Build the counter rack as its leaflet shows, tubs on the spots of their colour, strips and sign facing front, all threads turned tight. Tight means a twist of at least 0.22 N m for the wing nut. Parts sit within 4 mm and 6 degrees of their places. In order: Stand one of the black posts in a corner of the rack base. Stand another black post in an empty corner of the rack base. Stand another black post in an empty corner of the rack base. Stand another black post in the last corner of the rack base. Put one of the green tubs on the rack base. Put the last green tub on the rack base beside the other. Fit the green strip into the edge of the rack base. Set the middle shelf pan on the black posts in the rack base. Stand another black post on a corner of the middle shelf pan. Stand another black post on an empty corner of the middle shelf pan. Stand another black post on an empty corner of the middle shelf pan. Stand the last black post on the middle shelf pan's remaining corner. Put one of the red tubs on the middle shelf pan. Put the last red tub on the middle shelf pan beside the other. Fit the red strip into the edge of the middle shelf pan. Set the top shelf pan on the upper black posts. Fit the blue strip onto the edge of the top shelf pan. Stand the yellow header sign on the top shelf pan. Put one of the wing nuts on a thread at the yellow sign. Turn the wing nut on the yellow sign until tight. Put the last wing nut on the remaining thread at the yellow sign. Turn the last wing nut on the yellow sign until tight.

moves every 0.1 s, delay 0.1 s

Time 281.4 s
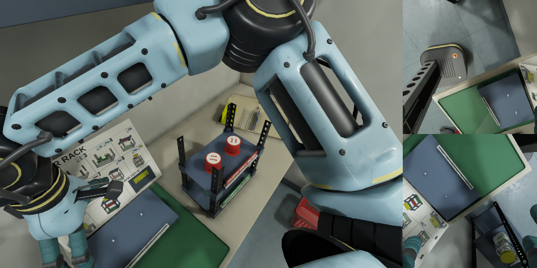C544 R451588280500600502521502402112t519409616i519568628m481565629r481439631e518513310 L379594235508600503462500593112t519592615i519408616m481423626r481577626e394554160 E468544

Ri500507497r500497500
Rm500502500
Ri500505498r500497500 L503499500
Ri500504498m500502500r500496499
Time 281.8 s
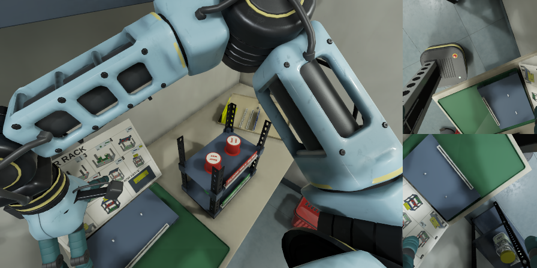C544 R451588280500600502521502402112t519408615i519576625m481568629r481435630e518513310 L379594235508600503462500593112t519592615i519408616m481423626r481577626e394554160 E468544

Ri500504498m500503499r500496499
Ri500504498m500503499r500496498
Rm500503499r500496499
Ri500503499m500503499r500497499
Ri500503499m500503499r500497499
Ri500503498m500503499r500497499
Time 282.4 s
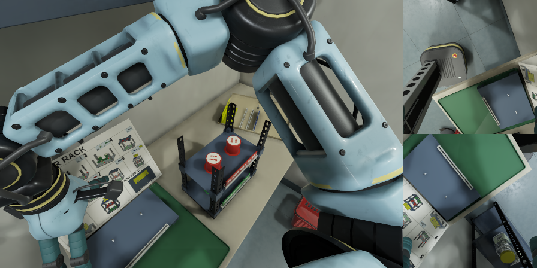C544 R451588280500600502521502402112t519408615i519583621m481574627r481428628e518513310 L379594235508600503462500593112t519592615i519408616m481423626r481577626e394554160 E468544

R503501503500499500500i500504498m500503499r500497499 L504501501
R505505509500497500500i500504498m500503499r500497499 L506505504500499500500
R508511521500494499500i500503498m500503499r500498499 L510513509500497499500
R511520534500490497500i500504497m500503499 L514523515501494499500
R513530548501487496500i500505496m500502499 L519535522501492498500
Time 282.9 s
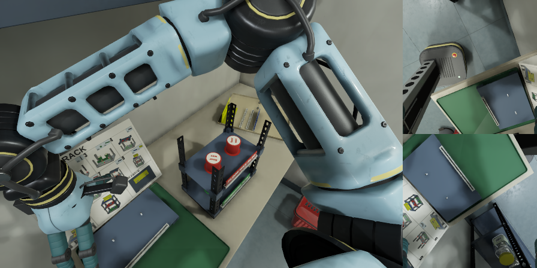C544 R452591285501600502526502403112t519408615i519587619m481578626r481425627e520515313 L381597237508600503460500592112t519592615i519408615m481423626r481577626e394553162 E468544

R514541558502484495500i500504497 L523546529502490498500
R515550564502482495500i500503498 L527554534502488497500
R516556565503481494500 L529559536503487497500
R516560564503481495500 L531562537503486497500
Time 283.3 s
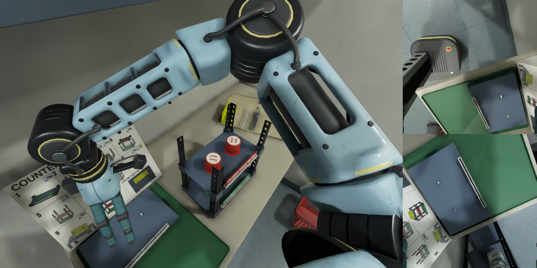C544 R456602300505600503540501409112t519408615i519592616m481579625r481425627e522521318 L387610245510599505451501587112t519592615i519408615m481423626r481577626e391553165 E468544

R516563562503481495500i500502498 L531563537503486497500
R515566560504482496500 L532563537503486497500
R515568558504483496500i500502498 L532563538504486497500
R515570556504483496500i500502498 L532562538504486497500e487516551
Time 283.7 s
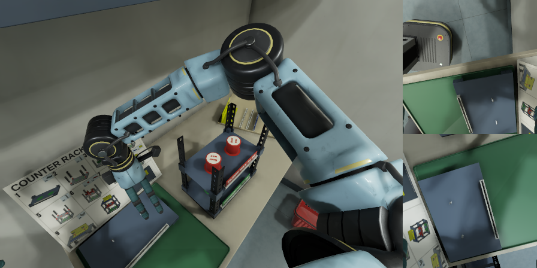C544 R460622319510599507557500418112t519408615i519593614m481579625r481425627e523532323 L396630257512599508439501579112t519592615i519408615m481423626r481577626e385555176 E468544

R514571554504484496500i500502498e495549507 L531562538504486497500e490519553
R513569550504485497500e495551505 L529558535504487497500e493518550
R512565545504486498500 L527552531504489498500
R511554536504489499500e501548501 L522542525504491498500
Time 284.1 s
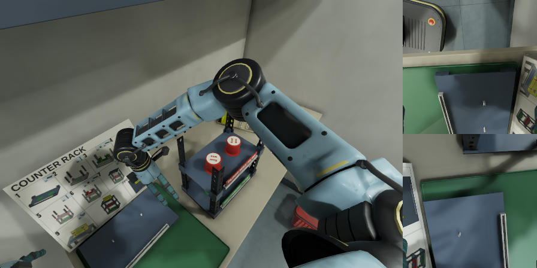C544 R464643336513599511570498429112t519408615i519595612m481579625r481425627e522546326 L405648268514598513429501570112t519592615i519408615m481423626r481577626e382560191 E468544

R509541527504491499500 L517531518503493499500
R506527517 L511520511
L507510506
hold
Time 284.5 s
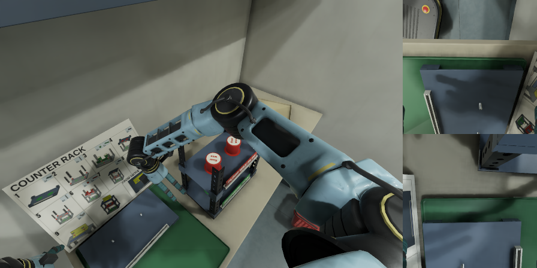C544 R466655344514598515576499435112t519408615i519595612m481579625r481425627e522558325 L409658274515598516424501565112t519592615i519408615m481423626r481577626e382565201 E468544

hold
R501500500
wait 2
R502502500 L501502500
R501506500 L501506499
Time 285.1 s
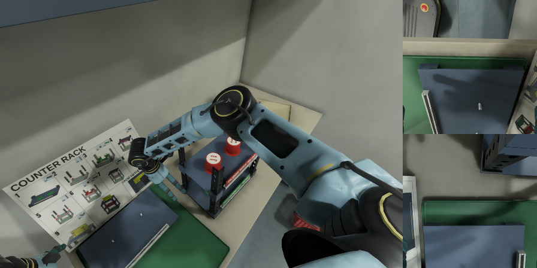C544 R466656345513598516577500436112t519408615i519595612m481579625r481425627e521559325 L410659274515597517424500564112t519592615i519408615m481423626r481577626e382566202 E468544

R501513500 L501513499
R500520501 L501520499500499500500
R500529502500499500500 L500529500
R500536502 L500536500
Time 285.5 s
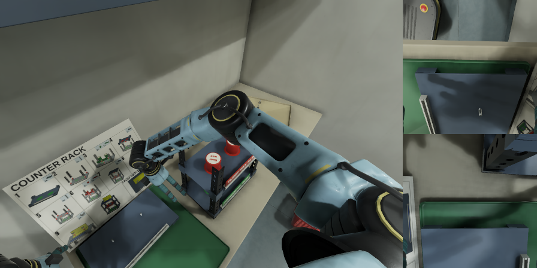C544 R466661345514598516577500436112t519408615i519595612m481579625r481425627e520562325 L410663274515597517423500564112t519592615i519408615m481423626r481577626e382567203 E468544

R500541501e491536485 L501541500
R500542500e492539482 L501542500501499501500
R501539499501500501500 L502539500
R501533498 L502533500
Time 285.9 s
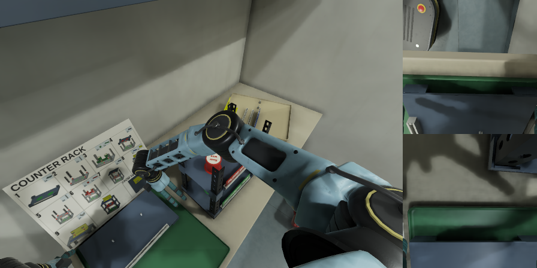C544 R465674346514598515577499436112t519408615i519595612m481579625r481425627e517575319 L410677275514597517423500563112t519592615i519408615m481423626r481577626e385574208 E468544

R502525498 L502524500
R501517498 L502516500
L501509500
hold
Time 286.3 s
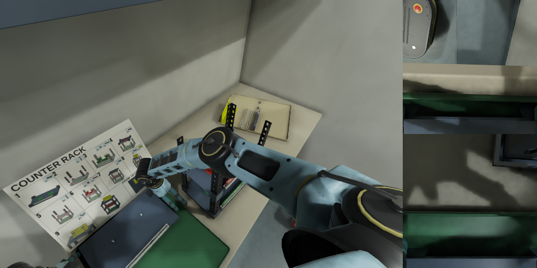C544 R465681345513598516577500436112t519408615i519595612m481579625r481425627e515580316 L410683275514597518423500563112t519592615i519408615m481423626r481577626e386578210 E468544

R501501500
hold
L502500499r500499500
hold
R501499499 Lr500500499
R500499497 L503500502r500499500
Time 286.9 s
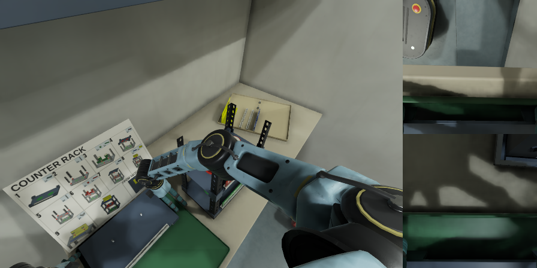C544 R465682346513598516577500436112t519408615i519595612m481579625r481425627e515581315 L410684275514597518422499563112t519592615i519408615m481423626r481577625e386578211 E468544

R498499494 L505499504
R496499493 L506499506r500498501
R496499493 L507499506r500498502
R496500493 L507499506m500501501
